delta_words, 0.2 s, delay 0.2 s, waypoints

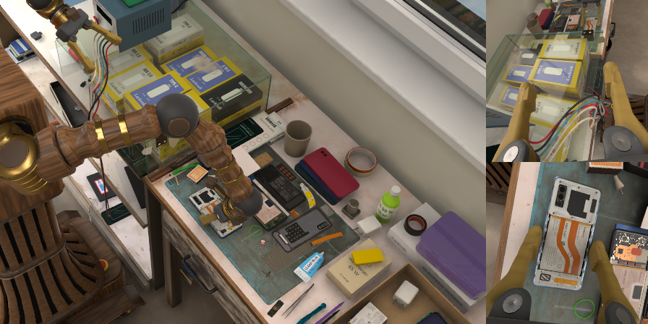R 39 1444 926, -30 87 40, 80 0 59, 71. L -277 1199 1242, 76 53 -38, -47 4 -88, 100. Camera 1465, 6 80 60, 100 -7 0

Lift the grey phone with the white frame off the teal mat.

R left 7 up 18 near 2 cw 1 close 11 L right 5 up 3 near 14 tipaway 0 close 10
